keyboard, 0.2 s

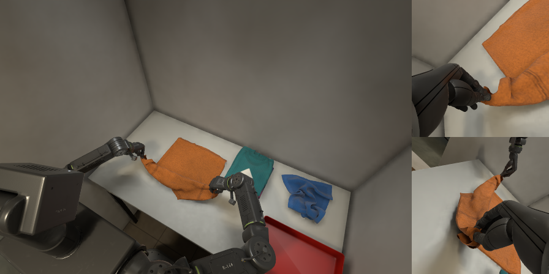R 36 974 443, -8 100 3, -90 -8 44, 0, tips 13 38 102, 19 48 105, 3 49 106, -11 43 102, -23 45 92. L -351 967 642, -3 100 -7, -46 -7 -88, 0, tips 11 -44 103, 20 -36 103, 3 -47 108, -10 -38 102, -23 -40 92. Base. Camera 1069, -1 78 62, 100 1 0

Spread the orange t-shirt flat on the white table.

R> d3 f10 w7 q1 L> d5 f13 w10 k1 e1
